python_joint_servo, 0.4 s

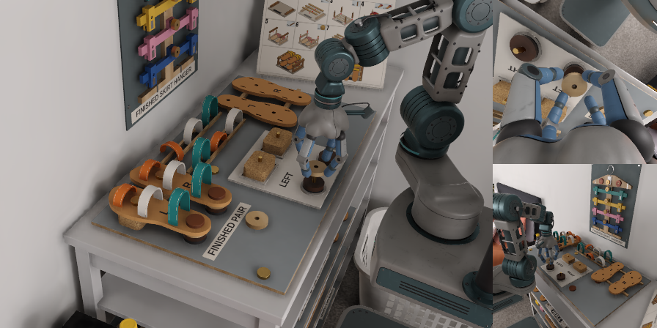R joints 54 -90 -10 133 0 57 -44, 360 12 94, 0 0 -100, 18 98 0, 62, tips 0 -41 158, 32 0 163, 0 40 157, -33 0 163. Torso joints 502. Base. Camera 37 1078 876, 34 -73 -59, -88 -47 6
arm.servo_j([0.941, -1.564, -0.183, 2.320, -0.004, 1.003, -0.763])
arm.gripper.move(0.062)
arm.move_thumb(0.000, -0.041, 0.158)
arm.move_index(0.032, 0.000, 0.163)
arm.move_middle(0.000, 0.040, 0.157)
arm.move_ring(-0.033, 0.000, 0.163)
torso.move(0.502)
base.move(0.000, 0.000, 0.000)

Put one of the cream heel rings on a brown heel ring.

arm.servo_j([0.941, -1.566, -0.174, 2.336, -0.003, 0.977, -0.761])
arm.move_thumb(0.000, -0.040, 0.158)
arm.move_index(0.027, 0.000, 0.161)
arm.move_ring(-0.028, 0.000, 0.162)
